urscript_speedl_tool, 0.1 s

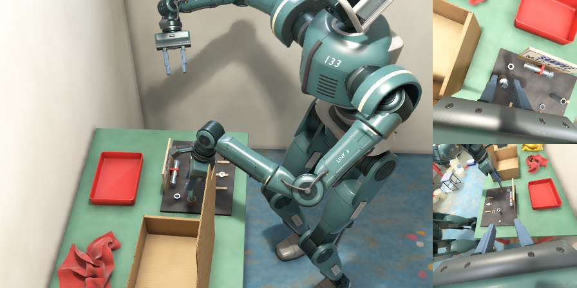R -158 1162 1429, 9 66 -75, -99 4 -9, 40. L -112 1301 1078, -34 94 -1, -4 -1 100, 33. Base. Camera 1413, -2 73 69, 100 2 0

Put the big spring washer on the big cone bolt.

speedl(in_tool([0.000, 0.000, 0.000, 0.00, 0.00, 0.00]), a=5) # right
rq_move(162) # right
speedl(in_tool([0.005, 0.009, -0.027, 0.00, 0.00, 0.00]), a=5) # left
rq_move(179) # left
set_base([0.000, 0.000, 0.00])
